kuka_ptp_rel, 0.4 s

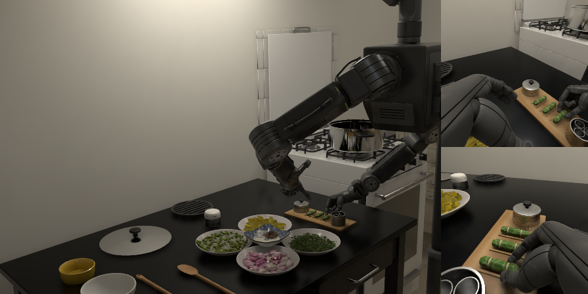R joints 3 43 -52 74 41 5 52, 400 -214 23, 11 62 -77, 99 -16 0, 4, tips 13 27 105, 13 51 106, 5 37 62, -8 34 55, -18 33 50. L joints 54 33 -104 93 21 -9 92, 417 -29 159, -28 -59 -75, -90 43 0, 72, tips 12 3 105, 20 -81 105, 5 -82 105, -8 -34 55, -18 -33 50. Torso joints 906. Base. Camera -425 1407 728, 63 -74 -23, -77 -64 -4

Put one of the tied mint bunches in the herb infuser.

R: PTP_REL {A1 -9.99, A2 1.13, A3 14.33, A4 14.26, A5 -8.27, A6 -10.37, A7 -8.53}
R: GRIP(0.0)
R: SET_thumb({thumb_x -0.2, thumb_y -0.1, thumb_z 0.7})
R: SET_index({index_x -0.3, index_y -0.1, index_z 0.5})
R: SET_middle({middle_x 0.1, middle_y 0.2, middle_z -2.2})
R: SET_ring({ring_x 0.0, ring_y 0.0, ring_z -1.4})
R: SET_little({little_x 1.0, little_y 0.1, little_z -1.4})
L: GRIP(71.8)
